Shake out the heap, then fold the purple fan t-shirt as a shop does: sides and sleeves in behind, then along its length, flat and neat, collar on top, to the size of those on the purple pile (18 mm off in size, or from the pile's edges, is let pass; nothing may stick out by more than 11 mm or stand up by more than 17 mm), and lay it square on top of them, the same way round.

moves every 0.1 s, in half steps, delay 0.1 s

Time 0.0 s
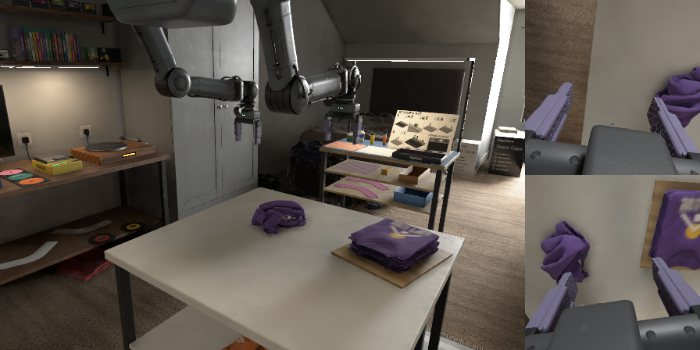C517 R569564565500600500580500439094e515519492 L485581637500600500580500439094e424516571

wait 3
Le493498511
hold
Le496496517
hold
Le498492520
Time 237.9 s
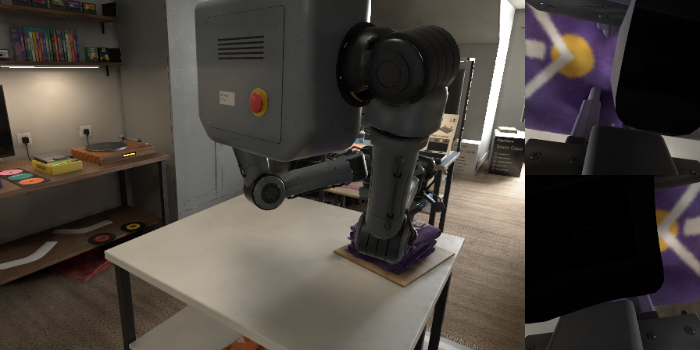C517 R602622498491599510575500566030e559581417 L589622515509599490426500433030e501582486

hold
hold
hold
R500492496 L498492498
R500478496 L498478498
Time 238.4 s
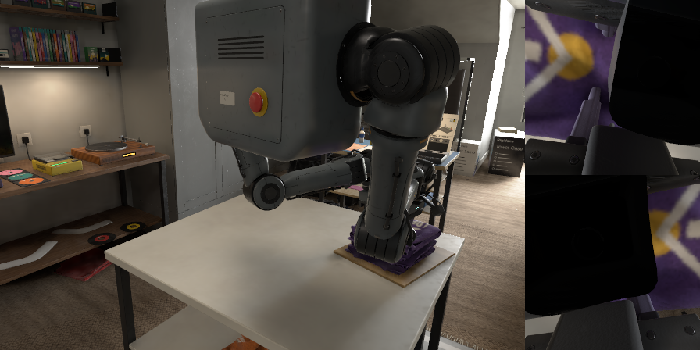C517 R602624499491599510575500566030e559581417 L589624515509599490426500433030e501582486

R500468498 L500468500
R500462502 L502462502
R500462502 L502464500
R502468500 L500468502
R512470501500500498500 L501470512502500500500
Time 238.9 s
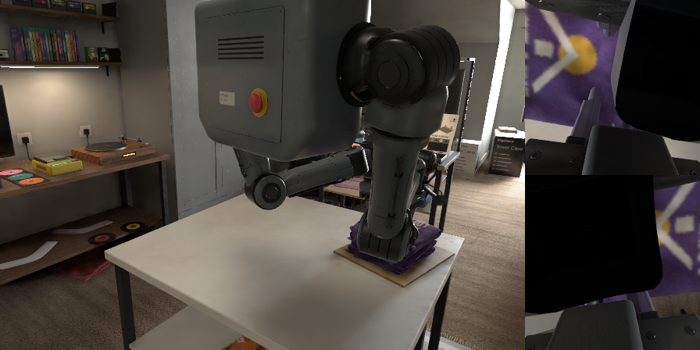C517 R602616498491599510575500566030e560581418 L589616515509599490426500433030e502581486

R525468505502500496500 L507468525504500498500
R535466506503500494500 L510466537506500497500
R543468505501500494500 L511468543508500497500
R549470504501500492500 L510470549510500497500
R553472506503500490500 L510472553510500497500
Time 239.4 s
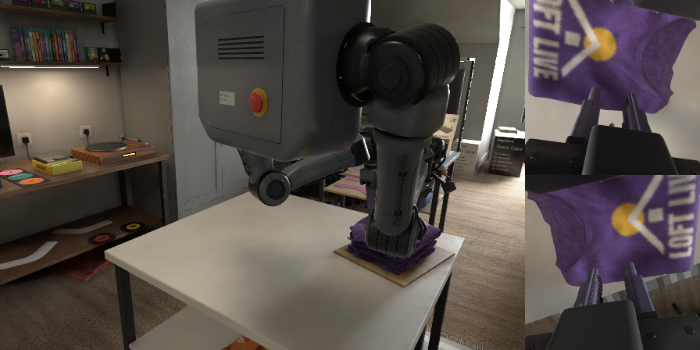C517 R609607499495599512575496566030e565579420 L590607522511599494426504433030e505580491

R555474504503500490500 L511474557510500497500
R557476504503500490500 L511476557509500495500
R557482504503500490500 L509480557509500495500
R553486502503502492500 L506486556508498497500
R549490502503502492500 L506492550508498497500
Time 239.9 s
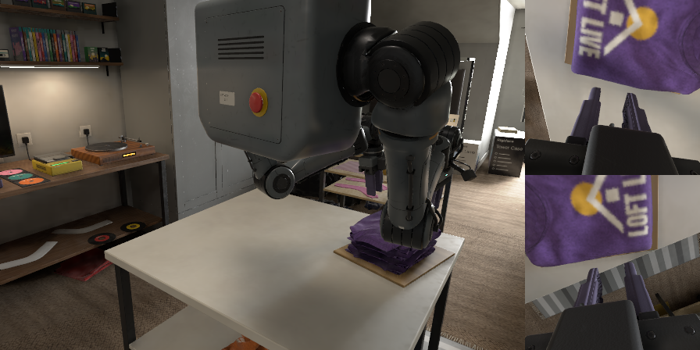C517 R624601500504599514574487566030e573576422 L593600537515599503426513434030e508578499

R542494501501500492500 L507494543508500497500
R526496499 L503498526
L501498508
hold
hold
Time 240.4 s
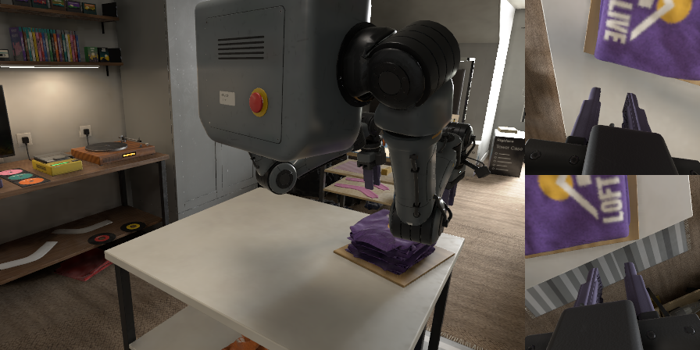C517 R633599501509598515573483566030e578575423 L594599547516598508427517434030e510576503

hold
hold
R495504513500500502500 L513502492498500500500
R489508527499500506500 L526506485496500500500
R488510534499500506500 L534508480494500503500
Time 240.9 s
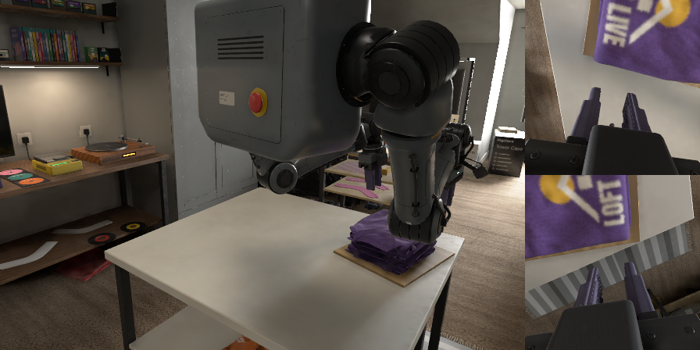C517 R632600502508599515574484566030e577574424 L596599545516598507426517434030e510576503

R488512534499500506500 L536510478492500503500
R484518534499500508500 L535516476492500503500
R484522536499500510500 L535522476490500503500
R484526534499498510500 L534526478490502503500
R485528530497498510500 L532530478490502501500
